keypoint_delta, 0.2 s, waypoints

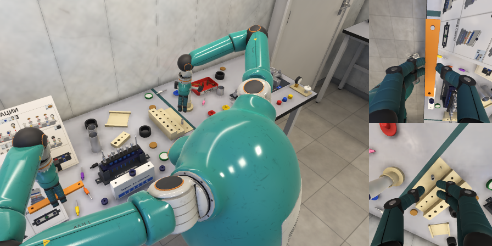R 30 812 1003, 0 100 1, -15 1 -99, 23, tips 0 -20 146, 12 19 147, -12 20 147. L -355 730 456, 0 100 -1, -60 0 80, 16, tips 0 17 145, 12 -16 146, -12 -16 146. Base. Camera 924, 3 67 74, 100 -4 0

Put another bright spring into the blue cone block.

R498516495499500499499500499t500500500i500499500m500500500 L500500500509500488491500512t500484493i500511496m500513495 B500500500
